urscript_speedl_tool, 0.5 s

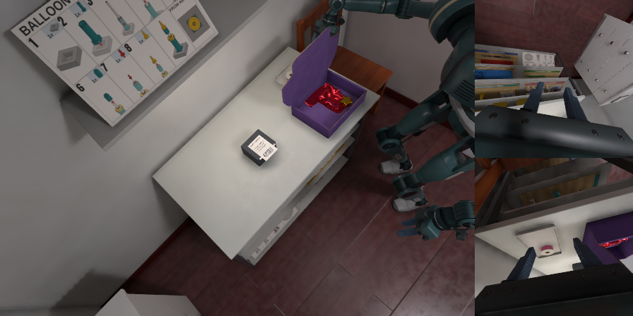R 183 1151 1128, -38 83 -42, 71 -3 -70, 74. L 359 1111 220, -58 82 0, -57 -40 -72, 40. Base. Camera 1247, -18 88 43, 98 20 0

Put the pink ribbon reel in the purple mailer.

speedl(in_tool([-0.161, -0.068, 0.129, 0.20, -0.17, 0.20]), a=5) # right
rq_move(84) # right
speedl(in_tool([0.000, 0.000, 0.000, 0.00, 0.00, 0.00]), a=5) # left
rq_move(163) # left
set_base([0.000, 0.000, 0.000])
